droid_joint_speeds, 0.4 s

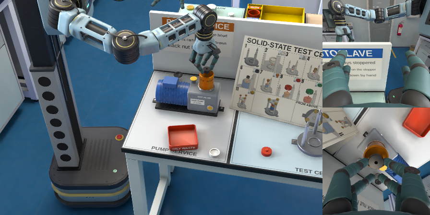R joints 73 33 -65 68 -110 99 -2, 583 -235 1001, 0 0 -100, -84 -54 0, 25, tips 19 -20 131, 19 21 131, -19 11 128, -19 -11 128. L joints 24 27 -9 92 116 -95 20, 441 110 1093, -22 -97 -11, -98 22 -1, 112, tips 19 66 131, 19 -66 131, -19 -66 131, -19 66 131. Torso joints 759. Base. Camera 503 -1634 2050, -5 74 -67, 100 3 -5

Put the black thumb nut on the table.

[0.03, 0.12, -0.08, 0.10, 0.09, -0.04, -1.81, 0.90, 0.000, -0.002, 0.001, 0.000, 0.002, 0.003, 0.000, 0.004, 0.003, 0.000, -0.003, 0.003, 0.00, 0.00, 0.00, 0.00, 0.00, 0.00, 0.00, 0.00, 0.000, 0.000, 0.000, 0.000, 0.000, 0.000, 0.000, 0.000, 0.000, 0.000, 0.000, 0.000, 0.000, 0.000, 0.000, 0.000]
